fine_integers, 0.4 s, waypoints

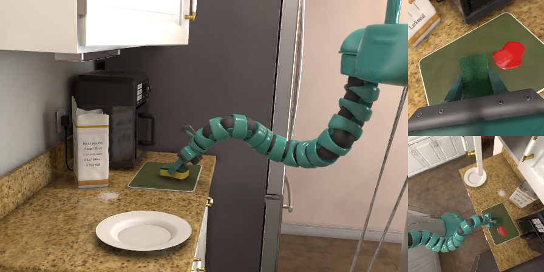R 744 -203 39, 64 -15 -76, -23 -97 0, 52. Camera 370 1427 545, 16 -96 -22, -98 -17 5
74399,-20348,3905,28532,-3259,10651,5178

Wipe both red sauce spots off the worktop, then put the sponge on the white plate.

74180,-21286,2556,28527,-3246,10642,5075
